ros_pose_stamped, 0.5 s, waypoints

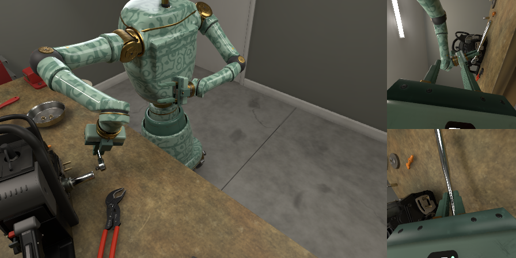R 327 -565 954, -45 -23 -86, 39 82 -42, 12. L 315 -261 1018, -10 -94 31, 18 -33 -93, 50. Camera 922 -755 1537, -49 55 -68, 75 66 -2
right_pose: {position: {x: 0.3269, y: -0.5648, z: 0.9538}, orientation: {x: -0.245, y: -0.933, z: 0.177, w: 0.195}}
right_gripper: {position: 0.0118}
left_pose: {position: {x: 0.3149, y: -0.2606, z: 1.0182}, orientation: {x: 0.094, y: 0.579, z: -0.809, w: 0.042}}
left_gripper: {position: 0.0498}

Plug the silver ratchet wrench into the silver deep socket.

right_pose: {position: {x: 0.3251, y: -0.5690, z: 0.9358}, orientation: {x: -0.245, y: -0.934, z: 0.175, w: 0.194}}
right_gripper: {position: 0.0000}
left_pose: {position: {x: 0.3150, y: -0.2601, z: 1.0182}, orientation: {x: 0.094, y: 0.579, z: -0.809, w: 0.042}}
